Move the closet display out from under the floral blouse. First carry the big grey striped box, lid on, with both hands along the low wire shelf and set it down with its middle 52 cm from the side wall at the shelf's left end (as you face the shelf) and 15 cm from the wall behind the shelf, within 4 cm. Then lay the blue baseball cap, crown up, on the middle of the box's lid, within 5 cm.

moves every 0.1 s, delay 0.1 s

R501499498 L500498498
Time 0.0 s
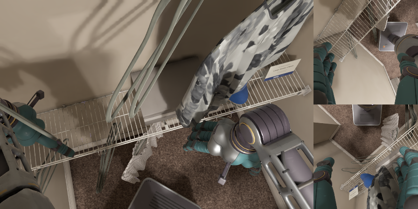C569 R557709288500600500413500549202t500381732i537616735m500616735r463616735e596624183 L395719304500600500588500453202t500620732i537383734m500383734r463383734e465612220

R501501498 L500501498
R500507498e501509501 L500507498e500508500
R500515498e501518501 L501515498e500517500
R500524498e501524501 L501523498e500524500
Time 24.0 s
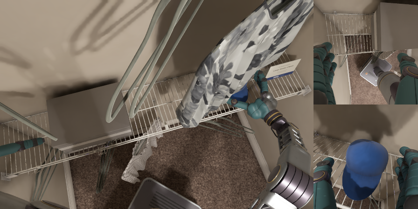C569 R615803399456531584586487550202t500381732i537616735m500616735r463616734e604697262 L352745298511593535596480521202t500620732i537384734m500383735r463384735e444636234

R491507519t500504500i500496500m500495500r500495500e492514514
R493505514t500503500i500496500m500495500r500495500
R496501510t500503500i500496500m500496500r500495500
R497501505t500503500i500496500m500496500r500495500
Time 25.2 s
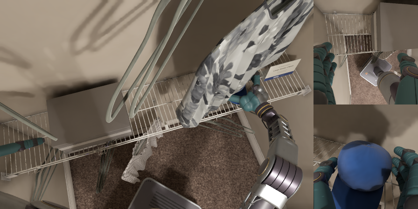C569 R609808409457531585586486548174t500396732i537598735m500598735r463605735e601704268 L352745298511593535596480521202t500620732i537384734m500383735r463384735e445636234

R500498499t500498500i500496500
Ri500495500
hold
Ri500496500
Ri500495500
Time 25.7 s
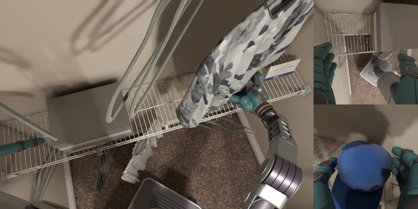C569 R609808410458531585586486548177t500394732i537592735m500599735r463605735e601704268 L352745298511593535596480521202t500620732i537384734m500383735r463384735e445636234

Ri500495500
R500498499i500495500
Ri500495500
Ri500495500
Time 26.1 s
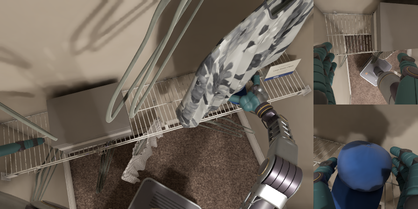C569 R609808410458531585586486548177t500394732i537586735m500599735r463605735e601704268 L352745298511593535596480521202t500620732i537384734m500383735r463384735e445636234

Ri500495500
Ri500495500
Ri500495500
Ri500495500
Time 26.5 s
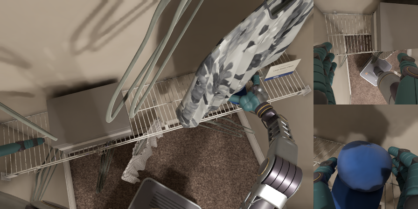C569 R609808410458531585586486548177t500394732i537580735m500599735r463605735e601704268 L352745298511593535596480521202t500620732i537384734m500383735r463384735e445636234

Ri500495500
Ri500495500
R501498498t500506500i500499500r500499500
Rt500509501i500499500m500498500r500498501
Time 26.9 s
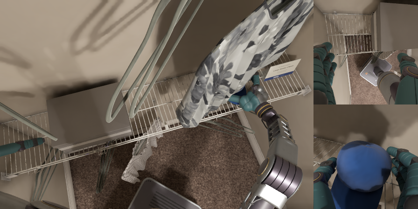C569 R609808410458531585586486548178t500393732i537576734m500599735r463605735e601704268 L352745298511593535596480521202t500620732i537384734m500383735r463384735e445636234

Rt500509501r500497501
Ri500495500m500497500
Ri500494501r500498500
hold
R501496498501500500500i500494500m500497501
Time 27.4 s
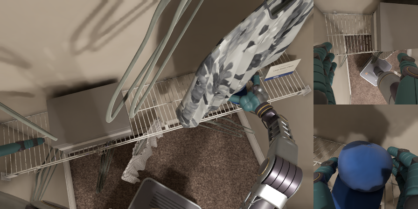C569 R609808410458531585586486548172t500398732i537578734m500599734r463602735e601704268 L352745298511593535596480521202t500620732i537384734m500383735r463384735e445636234

R501495496501500501500
R502492493502500502500
R502489490504499502500
R499487484506499502500
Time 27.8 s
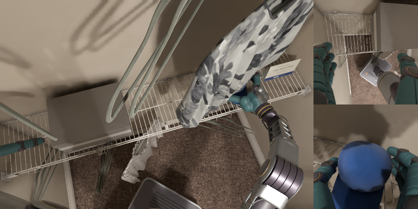C569 R610807409457530585587487548171t500398732i537577734m500598735r463601735e602703267 L352745298511593535596480521202t500620732i537384734m500383735r463384735e445636234

R494487478507499503500
R489489472507499504500
R485492470507498504500t500506501i500494500m500497500r500499500e508498493
R485496473506497504500e506501496
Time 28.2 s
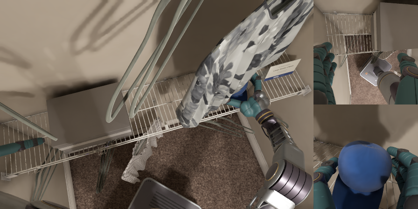C569 R608802401457521588587485547170t500399732i537577734m500597735r463601735e605700263 L352745298511593535596480521202t500620732i537384734m500383735r463384735e444636234

R488498481504497503500
R493499488502498502500
R497499494 L501499498
hold
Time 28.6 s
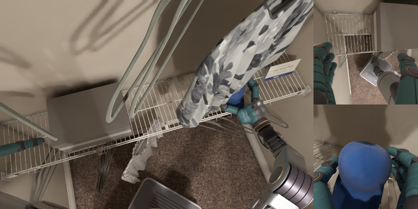C569 R603801393455514588587485547169t500399732i537576734m500596735r463600735e607698261 L352745298512593535596480521202t500620732i537384734m500383735r463384735e444636234

hold
hold
R497499496501499501500t500506500i500494500m500497500r500498500
R493499493
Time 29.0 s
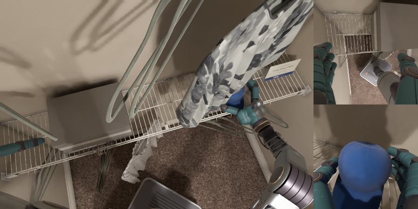C569 R603801393454514588587486548168t500400732i537576734m500596735r463600735e607699261 L352745298511593535596480521202t500620732i537384734m500383735r463384735e445636234

R485499490501499501500
R477497488502499501500 L500498498
R467498486
R459498484501498501500
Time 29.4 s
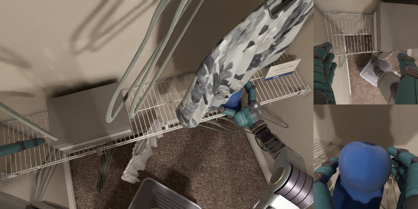C569 R597801390453512587586486548167t500401732i537576734m500596734r463598735e607697260 L352745298511593535596480521202t500620732i537384734m500383735r463384735e445636234

R451498483501497501500e486491504
R446499483501496501500
R442498484
R442498485501497501500t500506501i500493500m500497501r500498500
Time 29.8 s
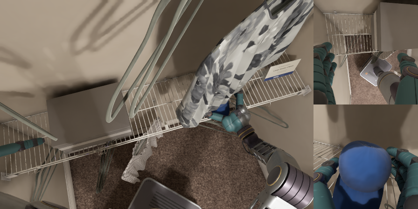C569 R578801383451510587586486550166t500401732i537575734m500595734r463598735e602693260 L352745298511593535596480521202t500620732i537384734m500383735r463384735e445636234

R442498485501496500500
R443499485
R442498485500496501500e479496508
R442498484500496501500e478497509
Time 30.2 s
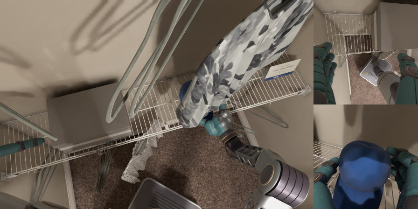C569 R555801377449509586584485551165t500401732i537574734m500594735r463597735e595689262 L352745298511593535596480521202t500620732i537384734m500383735r463384735e445636234

R442498485500496501500e478498510
R443498485501496501500e479498510
R443498485
R444497485500497500500
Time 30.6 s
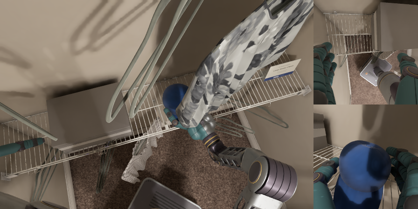C569 R531801372446508584583486555164t500402732i537574734m500594735r463597735e586687265 L352745298511593535596480521202t500620732i537384734m500383735r463384735e445636234

R447491487500497501500
R452483489t500507501i500493500m500497500r500499500
R459474491
R465466493
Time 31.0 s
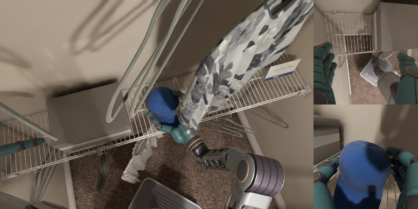C569 R509799367444507583581486556163t500402732i537574734m500593735r463597735e576685267 L352745298511593535596480521202t500620732i537384734m500383735r463384735e445636234

R471456496
R476448499501499500500
R479443501
R480444500500500500500
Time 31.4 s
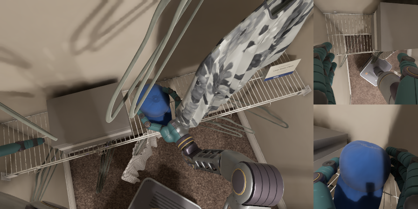C569 R496783365444507582581486557161t500403732i537573734m500593735r463596735e570673259 L352745298511593535596480521202t500620732i537384734m500383735r463384735e445636234

R477449499500500499500
R471456497500499499500
R465465495499497499500
R460474492498495498500
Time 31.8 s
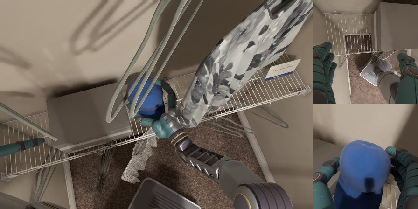C569 R486763365443508582581486557161t500404732i537573734m500592735r463596735e565659245 L352745298511593535596480521202t500620732i537384734m500383735r463384735e445636234

R454483490498494497500
R448491487497493497500
R445495486497492497500t500506501i500493500m500497500r500499500
R444497485497492496500
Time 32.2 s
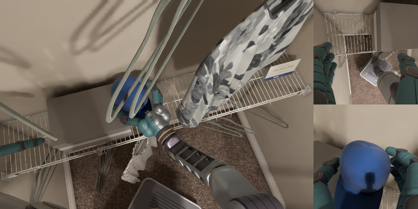C569 R468756362438514577576485564160t500404732i537573734m500592735r463596735e558654239 L352745298511593535596480521202t500620732i537384734m500383735r463384735e445636234

R444498485496492496500
R443498485496492496500
R443498485496491496500e482502504
R444499485496491496500e482503506
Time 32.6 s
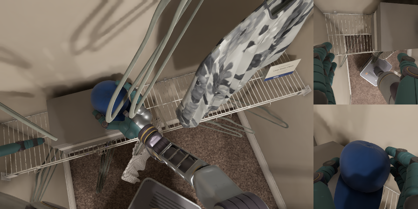C569 R444756356430521569567485573159t500404732i537572734m500591735r463595735e550653239 L352745298511593535596480521202t500620732i537384734m500383735r463384735e445636234

R449500487496492496500e483504507
R455501488497493497500e483505508
R464504489498494498500e486507510
R473505492498496498500e488508511
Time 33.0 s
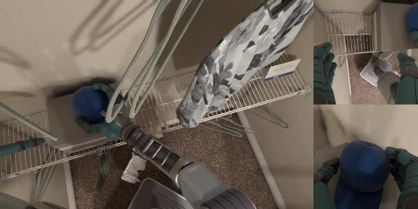C569 R425757352425528560559486580158t500405732i537571734m500591735r463595735e543654241 L352745298511593535596480521202t500620732i537384734m500383735r463384735e445636234

R482507494499497499500e491507510
R490508496t500506500i500493500m500498500r500498500e493507510
R497508497500499500500e495507509
R500505498e496505507
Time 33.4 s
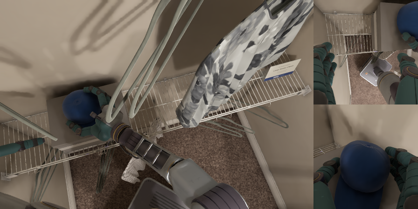C569 R414761349423531555554486583157t500405732i537571734m500591735r463595735e539656244 L352745298511593535596480521202t500620732i537384734m500383735r463384735e445636234

R501504498e497504505
R501503498e497503504
Re498503503
hold
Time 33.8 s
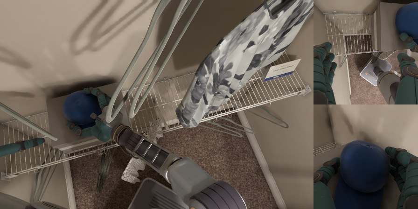C569 R413763349423531555554486583157t500405732i537571734m500591735r463594735e538657245 L352745298511593535596480521202t500620732i537384734m500383735r463384735e445636234

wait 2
Rt500503501i500497500m500499500
R501499499t500501500i500501500m500501500
Rt500499500i500502500r500501500
Rt500499500i500503500m500502500r500502500
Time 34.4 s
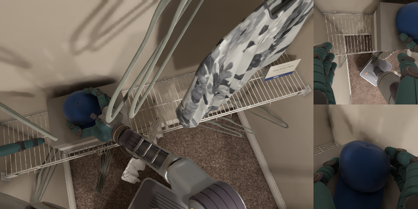C569 R414763349423531555554485583160t500404731i537570734m500592734r463594735e538657245 L352745298511593535596480521202t500620732i537384734m500383735r463384735e445636234

Rt500498500i500503500m500502500r500503500
Rt500497500i500503500m500503500r500503500
Rt500492500i500514500m500509500r500509500
Rt500490500i500522500m500513500r500512500
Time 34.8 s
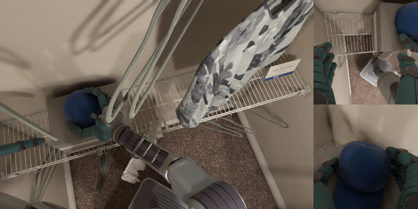C569 R414763349423531555554486583166t500401731i537574734m500595735r463598735e538657245 L352745298511593535596480521202t500620732i537384734m500383735r463384735e445636234

Rt500489501i500530500m500511501r500510501
Rt500488501i500526500m500512500r500508500
Rt500490501i500519500m500510500r500508500
Ri500511499
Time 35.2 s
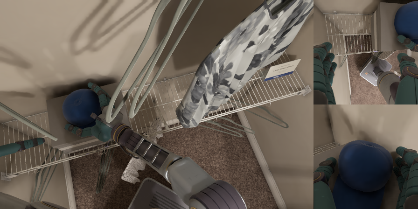C569 R414763349423531555554486583198t500386732i537609735m500612735r463613735e538657245 L352745298511593535596480521202t500620732i537384734m500383735r463384735e445636234

Rt500495500i500505500
Rt500498500
hold
hold
hold
